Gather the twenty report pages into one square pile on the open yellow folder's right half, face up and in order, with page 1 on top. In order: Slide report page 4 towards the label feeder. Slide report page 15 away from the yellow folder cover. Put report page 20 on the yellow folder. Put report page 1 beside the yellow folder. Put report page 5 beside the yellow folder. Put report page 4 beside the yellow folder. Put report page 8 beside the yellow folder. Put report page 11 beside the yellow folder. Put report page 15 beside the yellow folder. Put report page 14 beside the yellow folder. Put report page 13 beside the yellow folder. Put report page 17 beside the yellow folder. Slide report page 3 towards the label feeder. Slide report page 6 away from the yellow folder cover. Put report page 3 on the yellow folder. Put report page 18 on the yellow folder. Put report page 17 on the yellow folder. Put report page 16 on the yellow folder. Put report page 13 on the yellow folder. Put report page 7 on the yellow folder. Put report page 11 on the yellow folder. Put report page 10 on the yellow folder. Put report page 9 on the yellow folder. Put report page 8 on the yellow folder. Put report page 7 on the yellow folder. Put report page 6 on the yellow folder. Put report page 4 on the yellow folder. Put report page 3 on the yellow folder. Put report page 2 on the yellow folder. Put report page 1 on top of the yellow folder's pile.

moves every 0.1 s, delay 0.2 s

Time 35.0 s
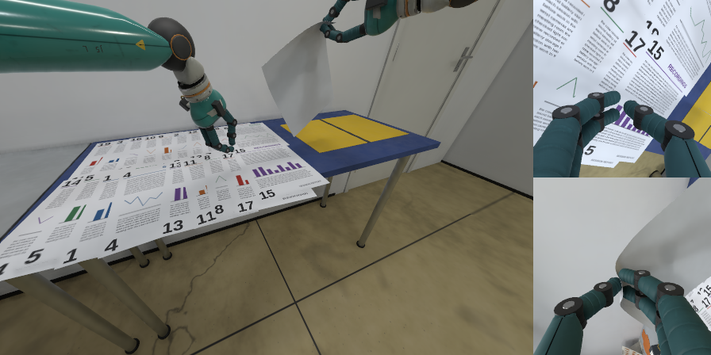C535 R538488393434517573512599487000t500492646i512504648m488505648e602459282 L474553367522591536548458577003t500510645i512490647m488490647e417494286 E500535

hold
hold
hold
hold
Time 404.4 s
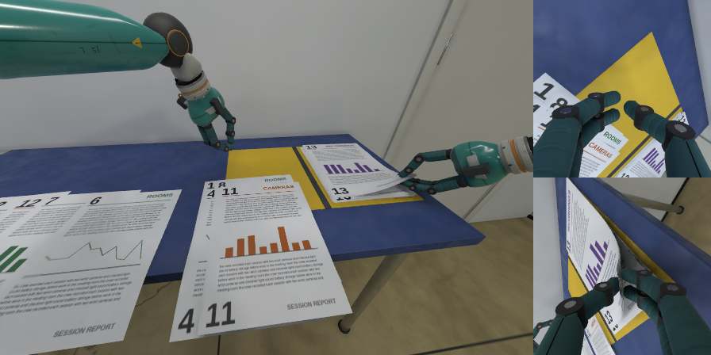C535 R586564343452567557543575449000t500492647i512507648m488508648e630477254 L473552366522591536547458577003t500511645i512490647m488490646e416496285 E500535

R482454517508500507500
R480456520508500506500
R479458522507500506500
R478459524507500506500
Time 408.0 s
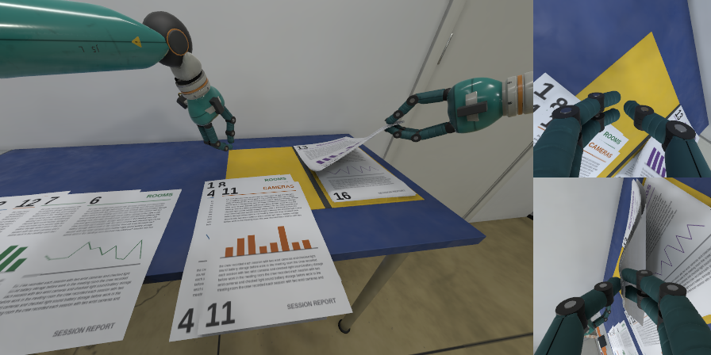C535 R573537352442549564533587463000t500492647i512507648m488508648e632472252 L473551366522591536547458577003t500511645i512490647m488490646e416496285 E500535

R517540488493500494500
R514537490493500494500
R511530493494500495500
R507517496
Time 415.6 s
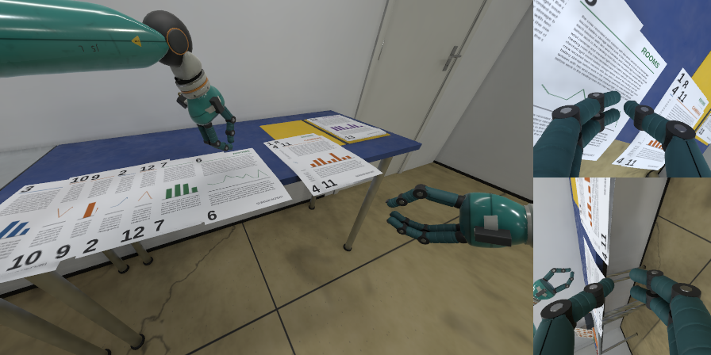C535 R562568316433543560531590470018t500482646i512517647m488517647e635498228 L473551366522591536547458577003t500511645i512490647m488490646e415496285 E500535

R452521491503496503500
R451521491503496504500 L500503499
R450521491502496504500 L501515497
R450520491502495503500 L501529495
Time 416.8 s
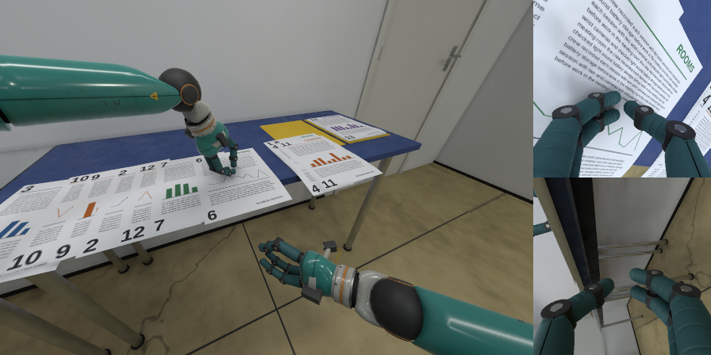C535 R498593311418526551522597487018t500482646i512517647m488517647e595540234 L474570364522591536547458577003t500511645i512490647m488490646e418504283 E500535

R475501537
R479496535
R488478522
R496461508 Lm500499501
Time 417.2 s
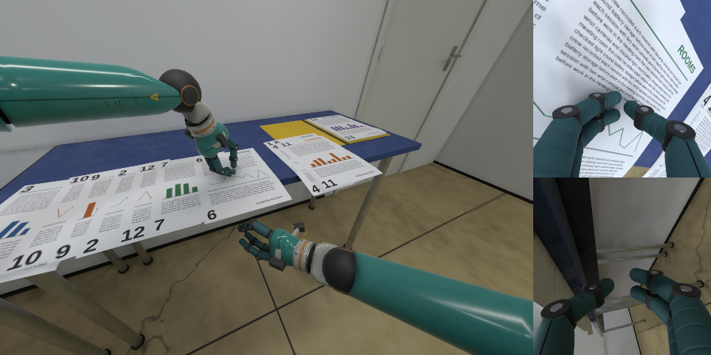C535 R485595326418525551522597487018t500482646i512517647m488517647e578540248 L474570364522591536547458577002t500511645i512491646m488491646e419505283 E500535

R500455501 Li500498501
R500457500
R497472498
R492487495 Li500498501
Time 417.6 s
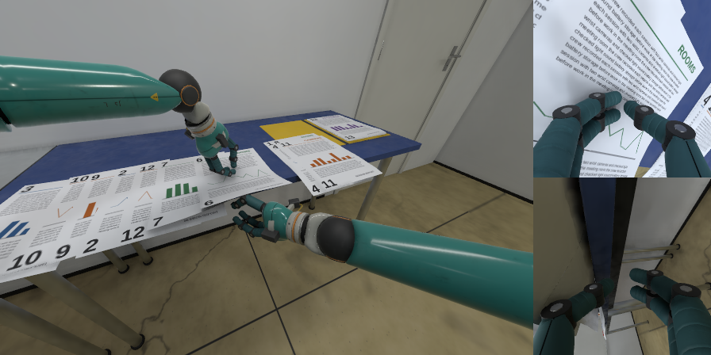C535 R483578330418526551522597487018t500482646i512517647m488517647e582535255 L473570364522591536547458577002t500511645i512491646m488491646e418505283 E500535

R486497491
R483501489
R484501490 Li500497501m500498501
R487501493
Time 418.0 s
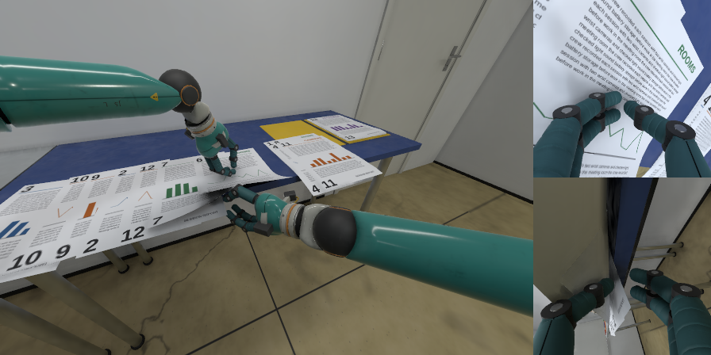C535 R478573327418526551522597487018t500482646i512517647m488517647e585533256 L474570364522591536547458577002t500511645i512491646m488491646e419505283 E500535

R492500496
hold
hold
Li500497501
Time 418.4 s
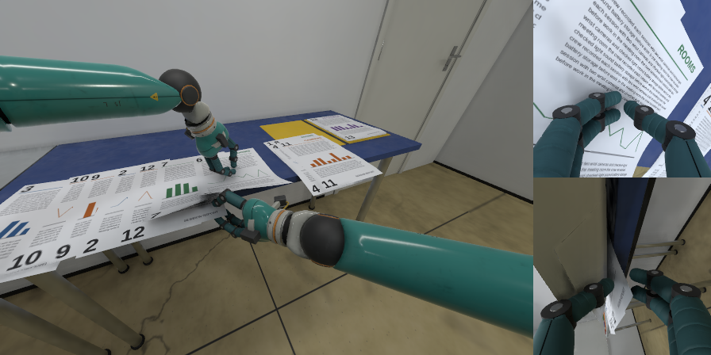C535 R474573324418526551522597487018t500482646i512517647m488517647e581535255 L474570364522591536547458577003t500511645i512491646m488491647e419505283 E500535

Rt500504500i500496500m500496500
Rt500505500i500495500m500495500
Rt500505500i500495500m500495500
Rt500505500i500495500m500495500 Lm500497500
Rt500505500i500495500m500495500 Li500496501
Rt500505500i500495500m500495500
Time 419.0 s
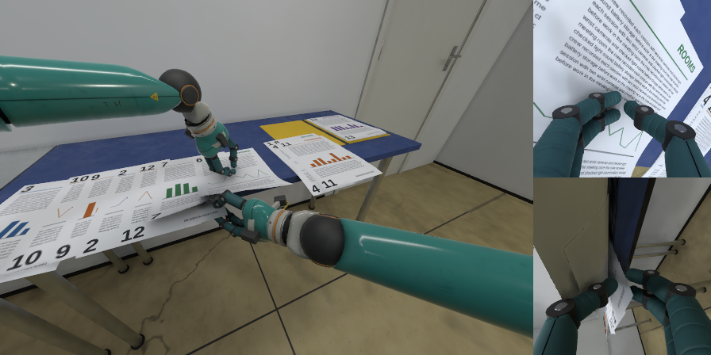C535 R474573324418526551522597487008t500487646i512512647m488512647e582535255 L474570364522591536547458577003t500511645i512491646m488491647e419505283 E500535

Rt500505500i500495500m500495500 Lm500498501
Rt500505500i500495500m500495500
Rt500506500i500494500m500494500 Li500497502
Rt500506499i500494499m500494499
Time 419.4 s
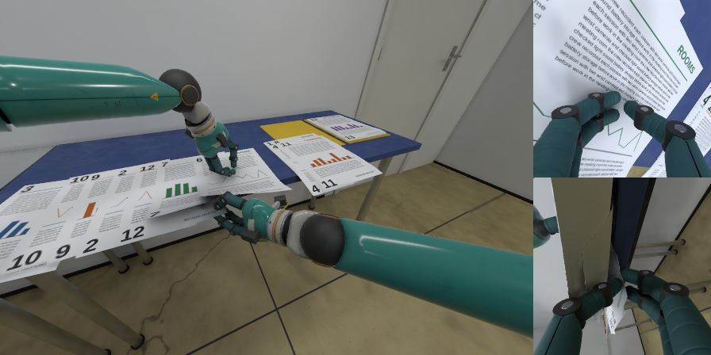C535 R474573324418526551522597487000t500492646i512507647m488507647e582535255 L474570364522591536547458577003t500511645i512490646m488490646e419505283 E500535

Rt500505498i500496498m500496498
Rt500507497i500495498m500494498 Lm500499501
R501499498
R506492486m500494498
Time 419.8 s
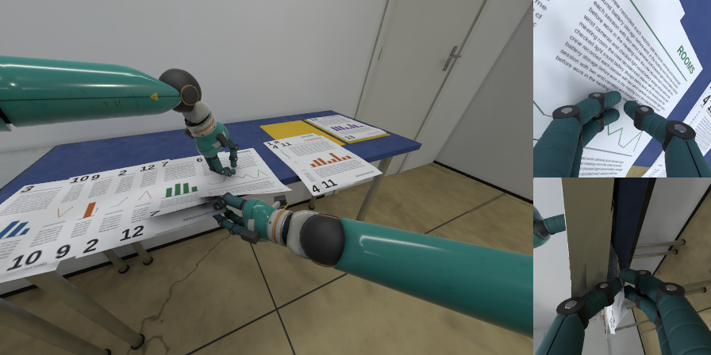C535 R474573324418526551522597487000t500493647i512506648m488507648e582535255 L474570364522591536547458577003t500511645i512491647m488490647e419505283 E500535

R511485473
R515482463500500501500
R517482457501500502500
R518483455e527506460
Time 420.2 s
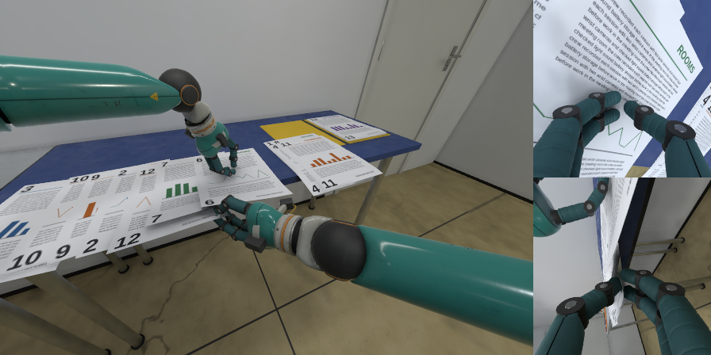C535 R477569316418526551522597487000t500493647i512506648m488506648e587535251 L474570364522591536547458577003t500511645i512491647m488490647e418505283 E500535

R518485454501499502500 Li500496501
R518486453502499502500
R519486452502500502500
R519488451501500502500
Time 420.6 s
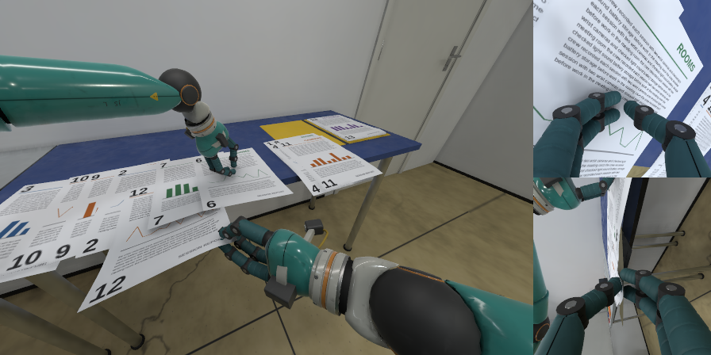C535 R486561295417523551520597488000t500493647i512506648m488506648e600537235 L474570364522591536547458577003t500511645i512491647m488490647e418504283 E500535

R519489452501500503500
R521490455
R523490458501499502500
R528488473
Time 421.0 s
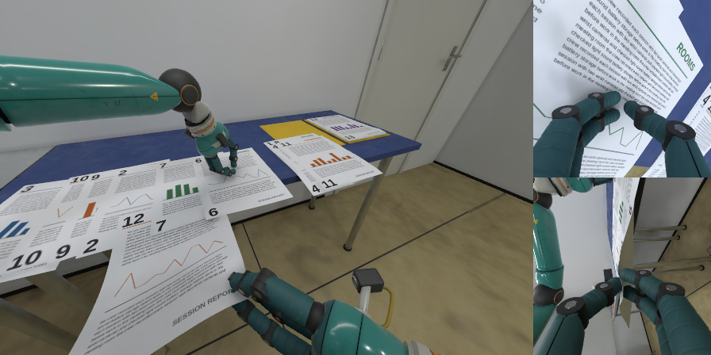C535 R495556274417520552517598489000t500493647i512506648m488506648e609535213 L474570364522591536547458577003t500511645i512490647m488490647e418504283 E500535

R535486492501500501500
R540483507501500501500
R542480517
R541477524 Li500497501
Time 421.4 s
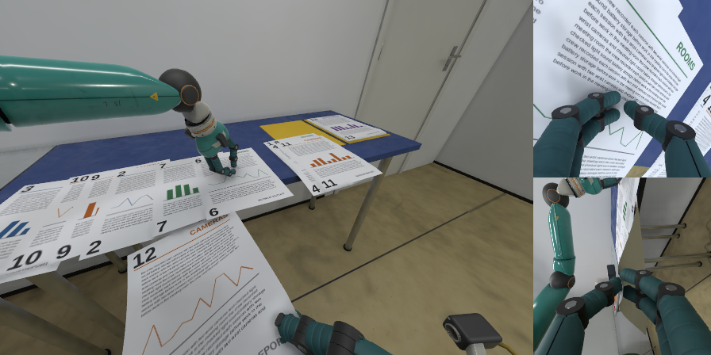C535 R509550265417518552515598491000t500493647i512506648m488506648e619526198 L474570364522591536547458577003t500511645i512490647m488490647e418505283 E500535

R538474527
R536472529 Lm500499500
R534472529 L500501500
R532471530 L500496500
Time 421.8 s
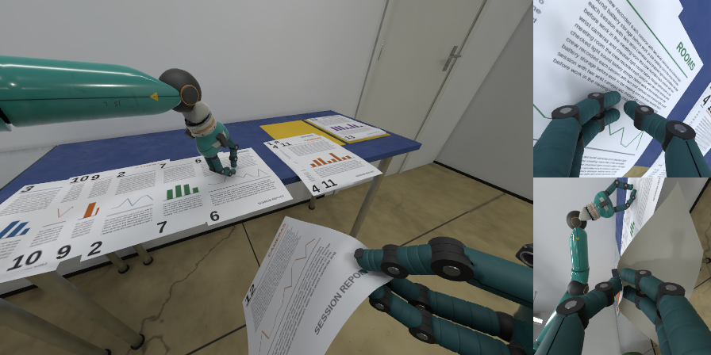C535 R527539276416518552515598491000t500493647i512506648m488506648e632509202 L474570364522591536547458577003t500511645i512490647m488490647e418504283 E500535

R530469530501502501500 L500488500
R526466531501503501500 L500475501i500500501
R524464531500503500500e509467512 L500466502i500502500m500501500
R522463531500504500500e507466513 L502464506500501500500i500503499
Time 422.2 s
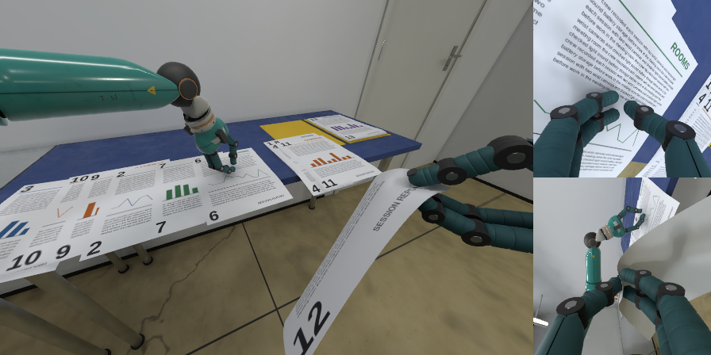C535 R541526289417517553515598491000t500493647i512506648m488506648e639494207 L474566364522591536547458577005t500511645i512488647m488490647e418503283 E500535

R522464532500504500500e505467512 L505468508500502500500
R521464533501504501500e503471512 L503481506
R519464533501504501500e500473515 L501495501
R516465535500504500500e500475515 L500500500
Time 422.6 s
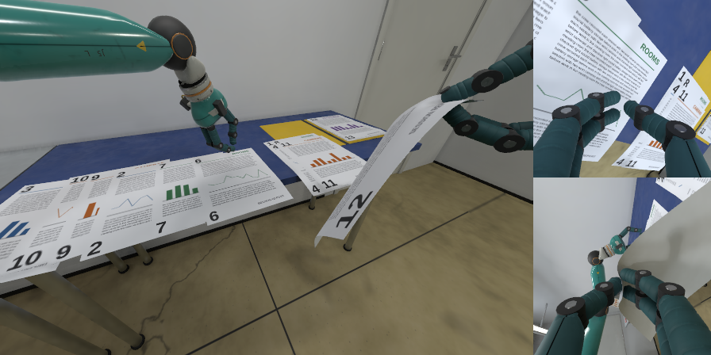C535 R551510303420518557515598490000t500493647i512506648m488506648e642478213 L475551367522590537548457576003t500511645i512490647m488491647e417497286 E500535

R514464537500504500500e498477517
R513466538500505500500e496478521 Le500499500
R510469538501505500500e496482522 Le500499500
R504479537501505501500e495494525 Le500500500
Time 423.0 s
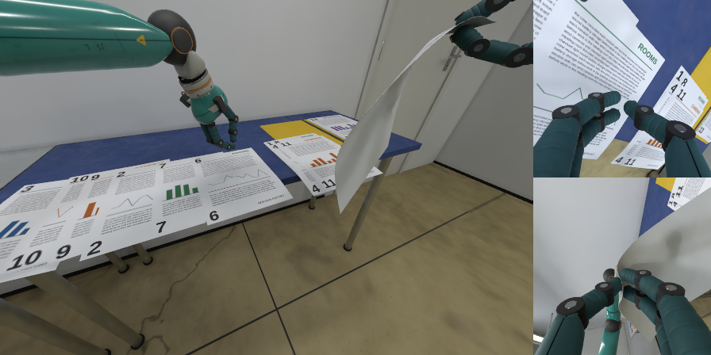C535 R558494319423518561514598489000t500493647i512506648m488506648e642466220 L475551367522590536548457577003t500511645i512490647m488491647e417496286 E500535

R498488535500504501500e494504528
R493493536500503500500e493507531
R489496542501503500500e490509537
R485498548500504500500e485508544
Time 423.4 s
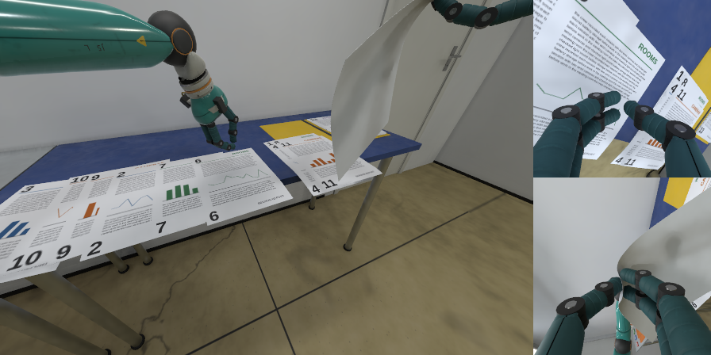C535 R559486335427517566513598488000t500493647i512506648m488506648e640463231 L475551367522590536548457577003t500511645i512490647m488491647e417496286 E500535

R483499550500504500500e481503546
R483499551500503500500e478500544
R484500550500503500500e474500543
R484498550501504500500
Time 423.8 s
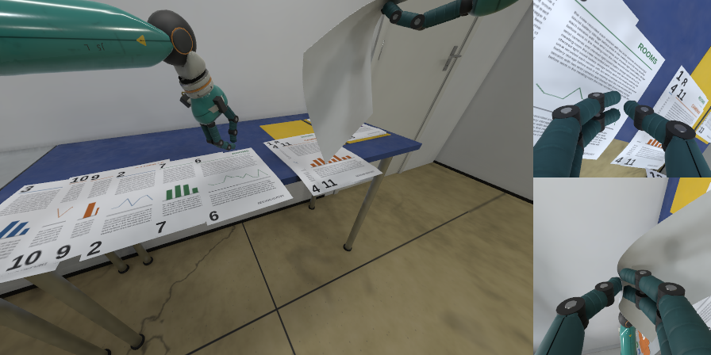C535 R552486356430518569513598488000t500493647i512506648m488506648e633466250 L475551367522591536548457577003t500511645i512490647m488491647e417495286 E500535

R484500550500504500500
R483501550500504500500
R483500551500504500500
R486500544500503500500
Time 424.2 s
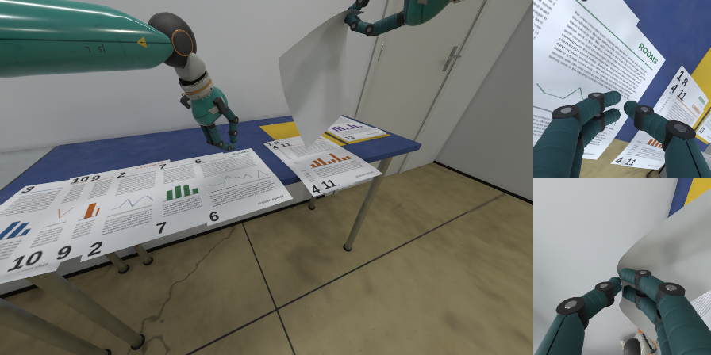C535 R545486379433518572512598487000t500493647i512506648m488506648e620467268 L475551367522591536548458577003t500511645i512490647m488491647e417496286 E500535

R492500524
R499500506
R502500500
R501501500500501501500
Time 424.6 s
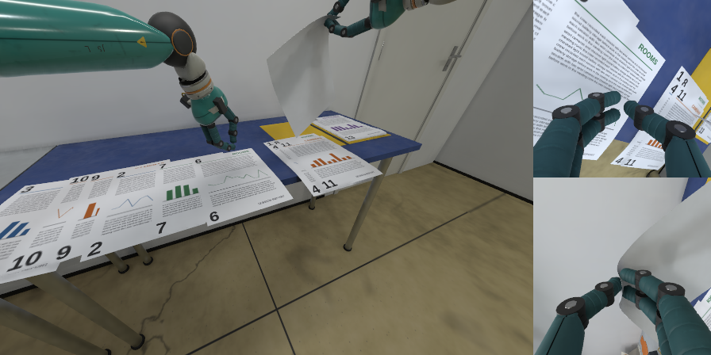C535 R540486393435518574512598487000t500493647i512506648m488506648e606469281 L475551367522591536548457577003t500511645i512490647m488491647e417496286 E500535

hold
hold
hold
hold
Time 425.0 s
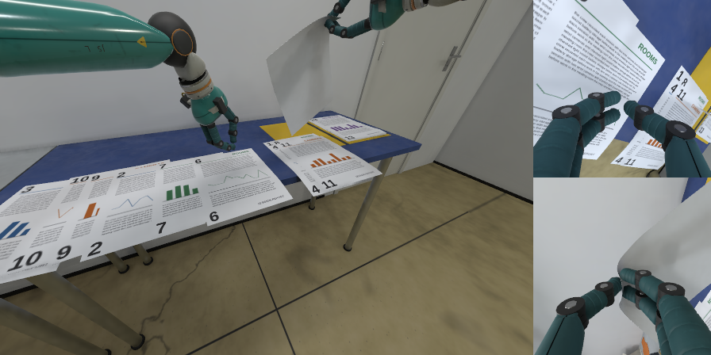C535 R540486393435517574511599487000t500493647i512506648m488506648e606469281 L475551367522590536548457577003t500511645i512490647m488491647e417496286 E500535

hold
R500500500
hold
B502498501
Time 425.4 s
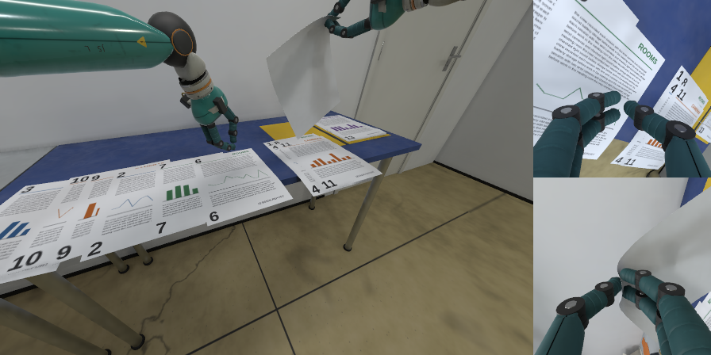C535 R540486393435517574511599487000t500493647i512506648m488506648e606469281 L475551367522590536548457577003t500511645i512490647m488491647e417496286 E500535

B504495502
B507491504
B510487506
B513484507
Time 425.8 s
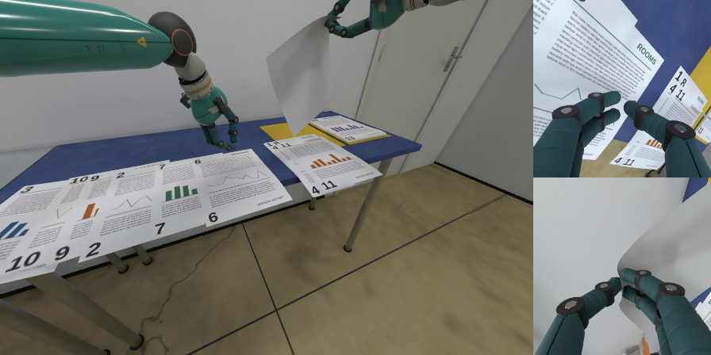C535 R540486393436517575511599487000t500493647i512506648m488506648e606469280 L475551367522590536548457577003t500511645i512490647m488491647e417496286 E500535

B516481508
B518478510
B520475512
B523472513
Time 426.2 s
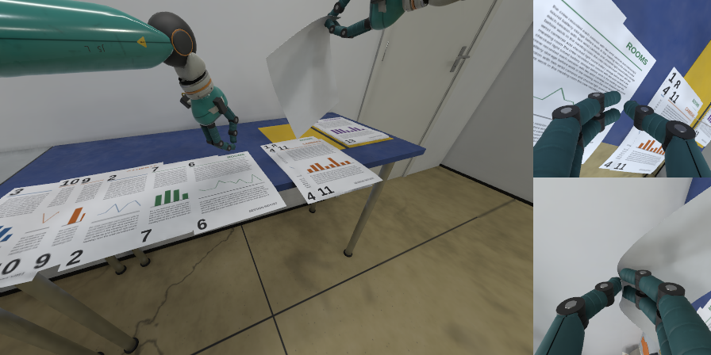C535 R540486393436517575511599487000t500493647i512506648m488506648e605469279 L475551367522590536548457577003t500511645i512490647m488491647e416496285 E500535

B525470514
B526468515
B528466516
B529465516
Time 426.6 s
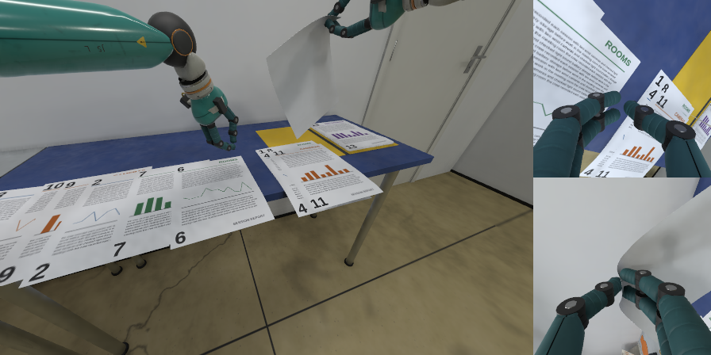C535 R540486393436517575511599487000t500493647i512506648m488506648e605469279 L475551367522590536548457577003t500511645i512490647m488491647e416496285 E500535

B530464517
B531463517
B531462517
B530462517
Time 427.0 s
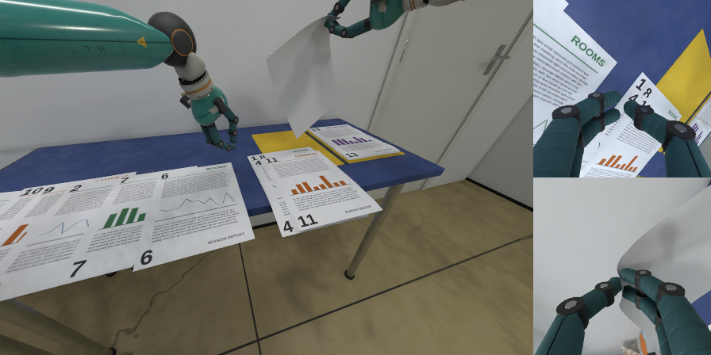C535 R540486393436517575511599487000t500493647i512506648m488506648e605469278 L475551367522590536548457577003t500511645i512490647m488491647e415496285 E500535

B530463517
B530464517
B529466516
B527467515
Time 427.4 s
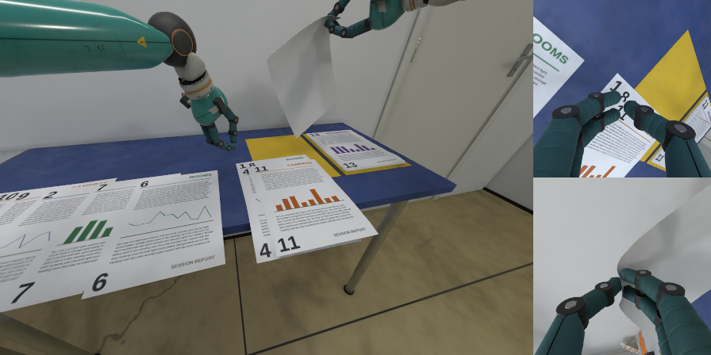C535 R540486393436517574511599487000t500493647i512506648m488506648e604469278 L475551367522590536548457577003t500511645i512490647m488491647e415496285 E500535

B526468514
B524471514
B522473513
B520476511
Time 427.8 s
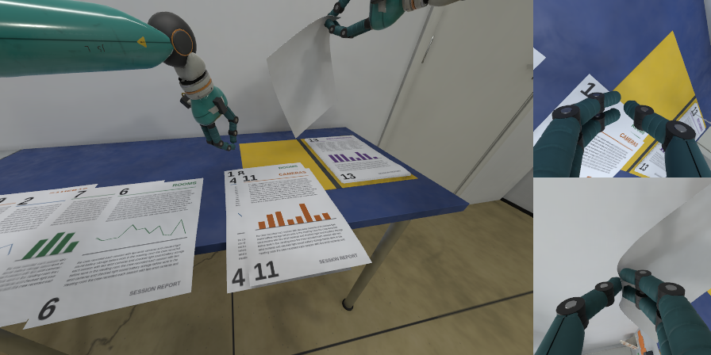C535 R540486393435517574511599487000t500493647i512506648m488506648e605469279 L475551367522590536548457577003t500511645i512490647m488491647e416496285 E500535

B517478510
B515482508
B512485507
B509489505
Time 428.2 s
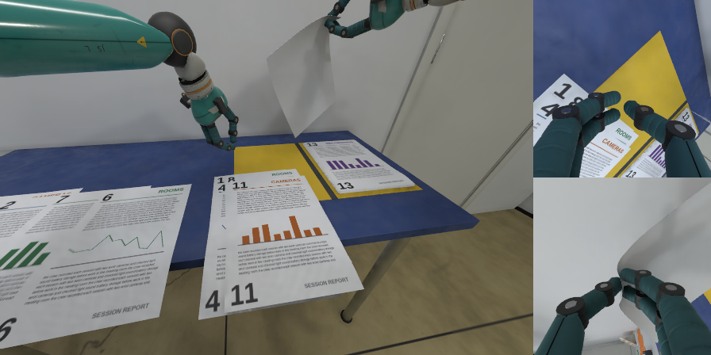C535 R540486393435517574511599487000t500493647i512506648m488506648e605469279 L475551367522591536548458577003t500511645i512490647m488491647e416496285 E500535

B506492504
B503496502
hold
hold
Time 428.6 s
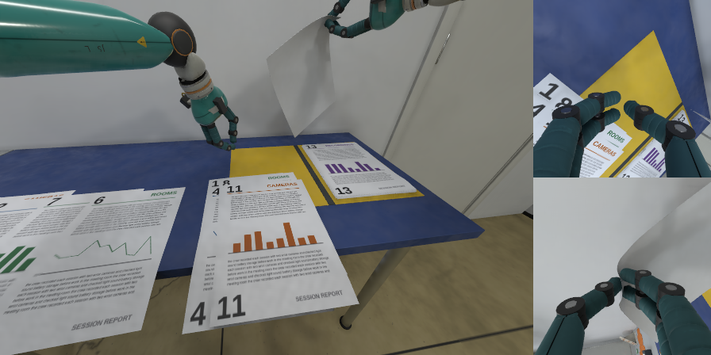C535 R540486393435517574511599487000t500493647i512506648m488506648e606469280 L475551367522591536548458577003t500511645i512490647m488491647e417496286 E500535

hold
hold
hold
hold
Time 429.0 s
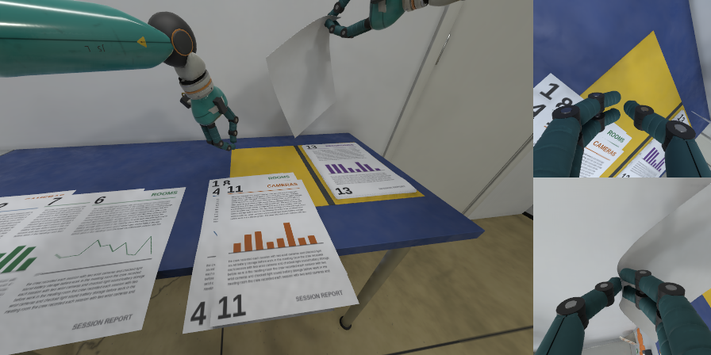C535 R540486393436517574511599487000t500493647i512506648m488506648e606469281 L475551367522590536548457577003t500511645i512490647m488491647e417496286 E500535

hold
hold
hold
R506503502500501500500
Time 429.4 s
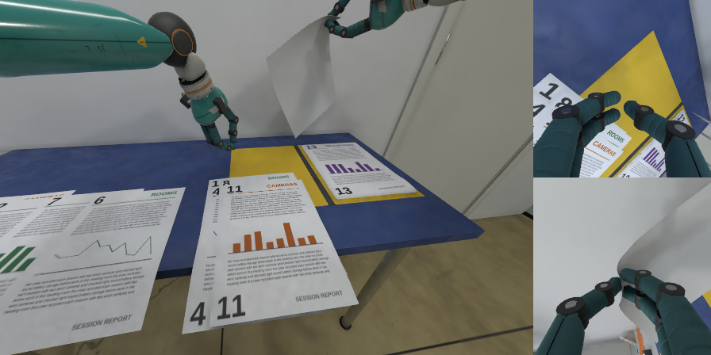C535 R540486393435517574511599487000t500493647i512506648m488506648e606469281 L475551367522590536548457577003t500511645i512490647m488491647e417496286 E500535

R512506503500502500500
R515513501500502500500
R516520496499502499500
R518528487498501498500
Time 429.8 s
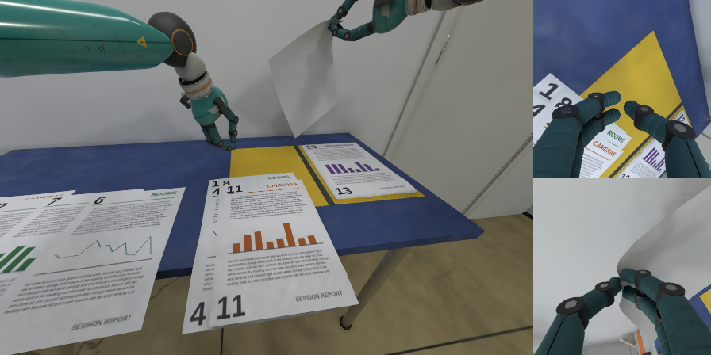C535 R543488394437517576511599487000t500493647i512506648m488506648e607470280 L475551367522590536548457577003t500511645i512490647m488491647e417496286 E500535

R521532479496501497500
R525533474495500496500
R527531471495500496500
R527532469494500495500
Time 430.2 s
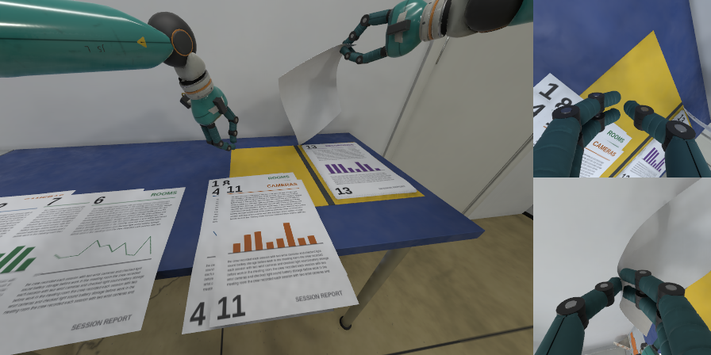C535 R552501388439523576514597482000t500493647i512506648m488506648e613475275 L475551367522590536548457577003t500511645i512490647m488491647e417496286 E500535

R527532469493499495500
R527532470493499495500
R527533470494500495500
R526533471494500495500
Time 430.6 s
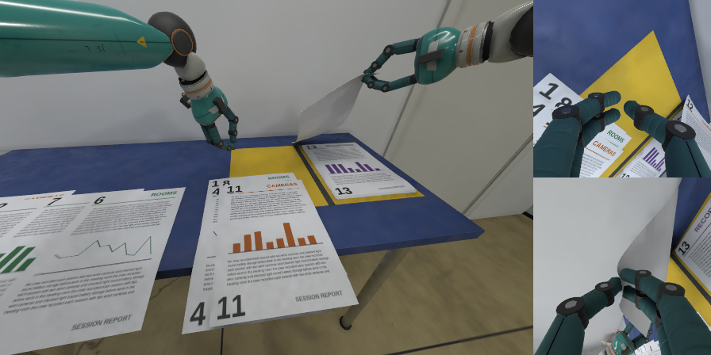C535 R564515374441534573521594473000t500493647i512506648m488506648e623475265 L475551367522590536548457577003t500511645i512490647m488491647e417496286 E500535

R525535472493500495500
R523537474493500495500
R521539476494500495500
R520541478493499494500
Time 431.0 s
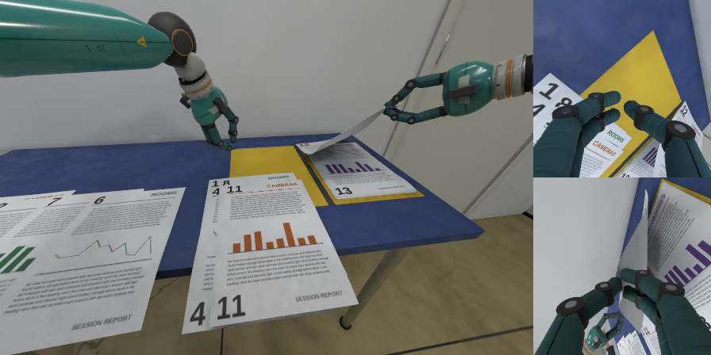C535 R576531361444545570528589464000t500493647i512506648m488506648e630475255 L475551367522590536548457577003t500511645i512490647m488491647e417496286 E500535

R519542480492499494500
R516542482492500494500
R513541484493500494500
R510536488494500495500i500495498e496504506
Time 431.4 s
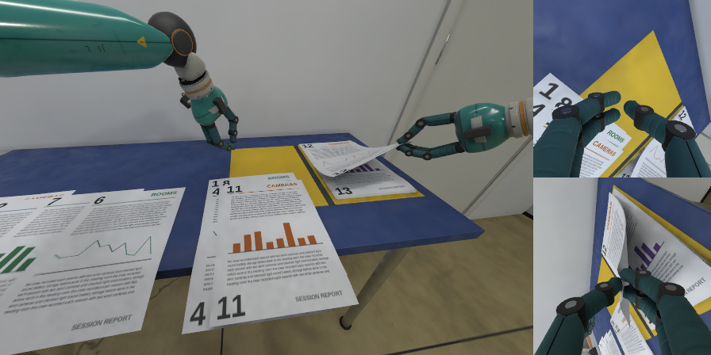C535 R584549351448557563536582455000t500493647i512506648m488506648e632478251 L475551367522590536548457577003t500511645i512490647m488491647e417496286 E500535

R508531490494500495500e495502507
R505516495e497501504
R502506498e499500502
Re500500501
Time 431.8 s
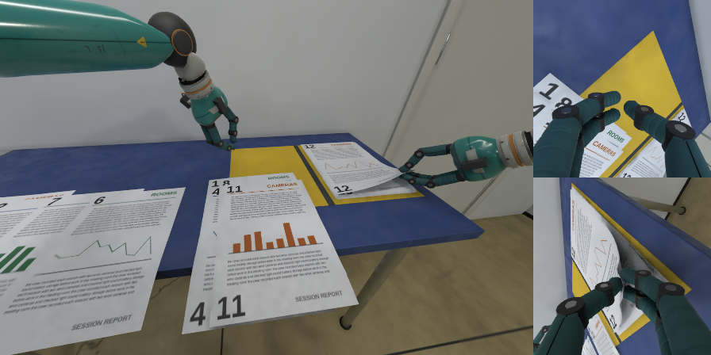C535 R589564346453566558542575449000t500493647i512506648m488506648e630481253 L475551367522590536548457577003t500511645i512490647m488491647e417496286 E500535

hold
hold
hold
hold
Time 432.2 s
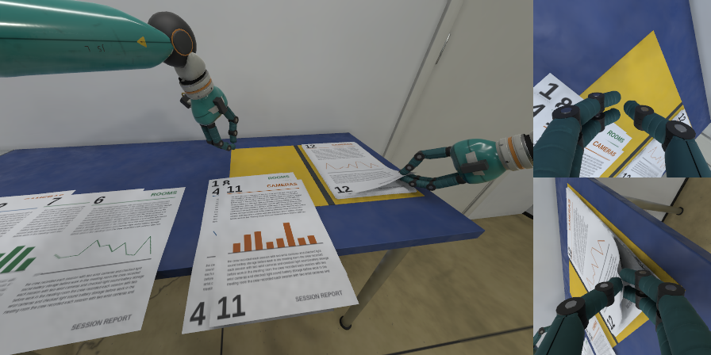C535 R589565346453566558542575448000t500493647i512506648m488506648e630481253 L475551367522590536548457577003t500511645i512490647m488491647e417496286 E500535

R502501498
R504502496
R503502496t500503498i500498498m500498498
Rt500497499i500504499m500504499
Rt500492499i500509499m500508499
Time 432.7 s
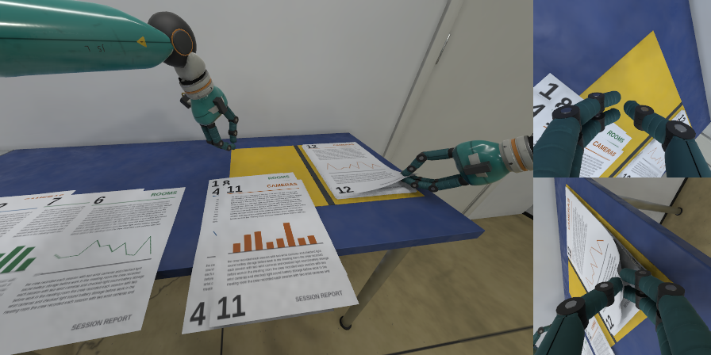C535 R590565345453566558542575448000t500493647i512506648m488506648e631481252 L475551367522590536548457577003t500511645i512490647m488491647e417496286 E500535

Rt500492499i500509499m500508499
Rt500494499
Ri500503500m500503500
hold
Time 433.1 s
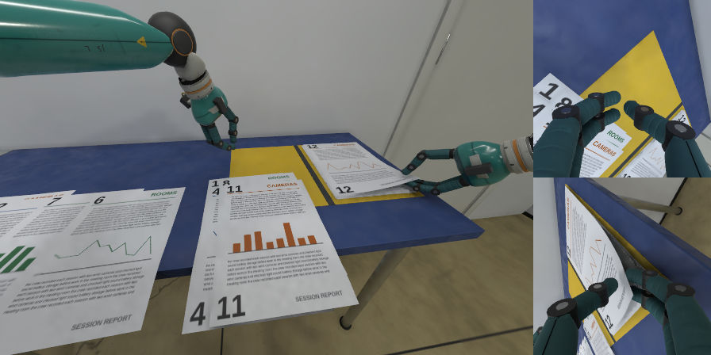C535 R590565344453566558542575448010t500486646i512513646m488513646e631481252 L475551367522590536548457577003t500511645i512490647m488491647e417496286 E500535

R502500498
R511498486
R521496474t500498500i500502500m500503500
R524489470503499502500
R522482471505497505500m500502500
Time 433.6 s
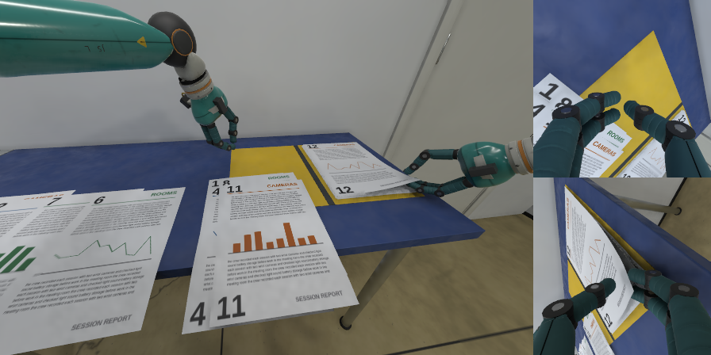C535 R592565342453567558542575448014t500484645i512515646m488514646e632480249 L475551367522591536548457577003t500511645i512490647m488491647e417496286 E500535

R521476474507496506500
R519474478508496507500
R510483487505497505500
R503494496
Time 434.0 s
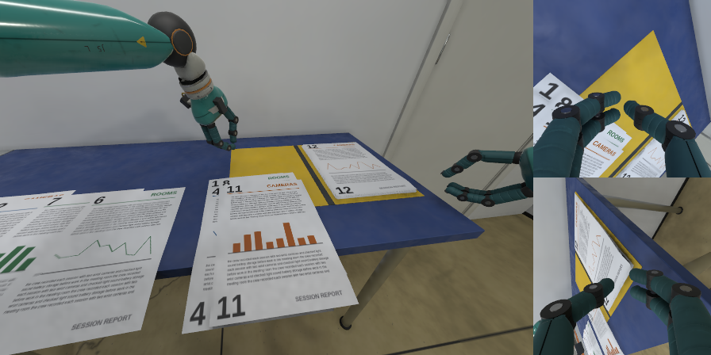C535 R602557329448560561539580455018t500482645i512516646m488517647e639478233 L475551367522590536548457577003t500511645i512490647m488491647e417496286 E500535

hold
hold
hold
hold
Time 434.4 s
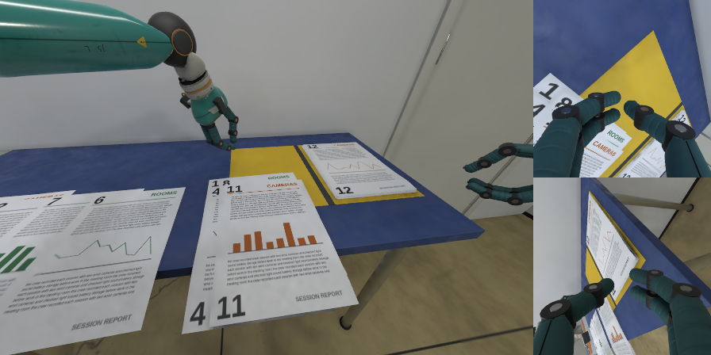C535 R605553326444554562536584459018t500482645i512517646m488517647e640478228 L475551367522590536548457577003t500511645i512490647m488491647e417496286 E500535

R500501499
hold
hold
hold
R490504480501500501500t500497500i500503500m500503500 L478498491500499500500
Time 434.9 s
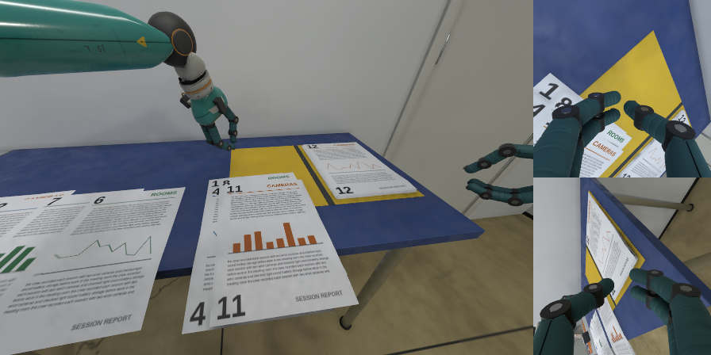C535 R605553326444554562536584459018t500482645i512517646m488517647e640478228 L475551367522590536548457577003t500511645i512490647m488491647e417496286 E500535

R480507460503500502500 L456497482501497499500
R477507452503500502500i500503500 L447497478502496499500
R477507453503499502500 L449497479501497499500
R477509454503499503500 L450497481500497499500
